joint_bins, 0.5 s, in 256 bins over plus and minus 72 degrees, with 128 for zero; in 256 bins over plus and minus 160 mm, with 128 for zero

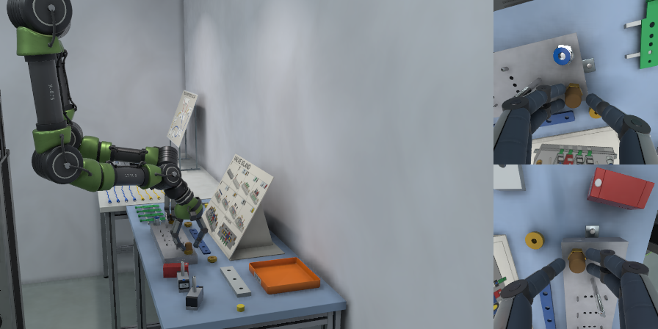R joints -27 -3 84 -19 -45 -149, 460 -60 861, -1 -1 -100, -100 -9 1, 27, tips 0 -23 145, 12 22 147, -12 22 147. L joints -5 -2 83 -41 -75 -93, 458 259 862, 0 0 -100, 30 95 0, 28, tips 0 23 145, 12 -22 146, -12 -22 146. Torso joints 812. Base. Camera 172 -1632 1453, 29 94 -21, 96 -29 0

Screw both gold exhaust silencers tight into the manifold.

130 128 128 136 130 116 57 128 128 128 128 128 128 128 128 128 128 128 128 128 128 128 54 128 127 128 128 130 128 128 130 128 128 128 128 128
